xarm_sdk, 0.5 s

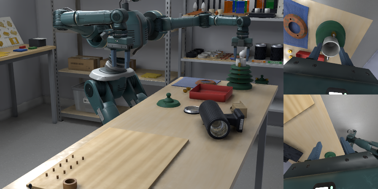R 444 -409 988, 0 0 -100, -99 -17 0, 61. L 536 424 918, 0 0 -100, 93 37 0, 56. Base. Camera 1691 -1503 1311, -69 67 -27, 70 71 -1
right.set_servo_cartesian([443.5, -408.5, 988.4, 179.9, -0.2, -80.5])
right.set_gripper_position(469)
left.set_servo_cartesian([536.4, 423.9, 918.2, 179.9, -0.1, 111.8])
left.set_gripper_position(433)
base.move(0.0, 0.0, 0.0)

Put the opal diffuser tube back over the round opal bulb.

right.set_servo_cartesian([443.5, -408.5, 988.6, 179.9, -0.2, -80.5])
left.set_servo_cartesian([536.5, 423.8, 898.2, 179.9, -0.1, 111.8])
left.set_gripper_position(413)
base.move(0.0, -0.1, 0.0)
